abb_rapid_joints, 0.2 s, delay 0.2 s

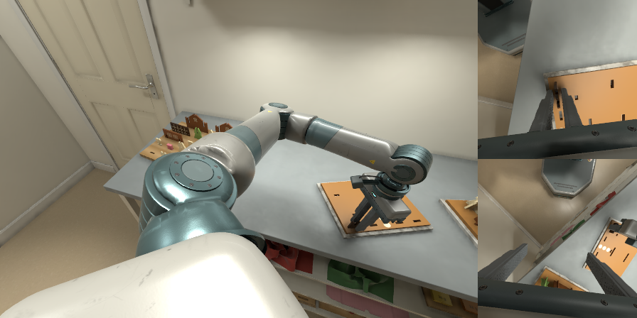R joints 104 17 -84 90 -76 100 -106, 601 -25 300, 0 0 -100, 0 100 0, 128. L joints 68 46 -74 115 -104 96 -129, 538 232 44, 0 0 -100, 26 96 0, 18. Torso joints 754. Base. Head 69 43. Camera 86 79 604, 26 68 -68, 93 -36 0
T_ROB_R: MoveAbsJ [104.2,17.2,-84.1,89.6,-76.4,100.0,-105.6], vmax, fine, tool0;
T_ROB_R: g_MoveTo 128.0;
T_ROB_L: MoveAbsJ [68.1,45.8,-74.3,115.2,-104.0,96.2,-128.8], vmax, fine, tool0;
T_ROB_L: g_MoveTo 18.0;
Set_torso [753.7];
Set_base [0.0,0.0,0.0];
Set_head [69.0,43.0];

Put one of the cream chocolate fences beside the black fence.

T_ROB_L: MoveAbsJ [70.0,46.3,-73.2,116.4,-101.6,98.0,-128.0], vmax, fine, tool0;
Set_base [0.1,-0.1,0.0];
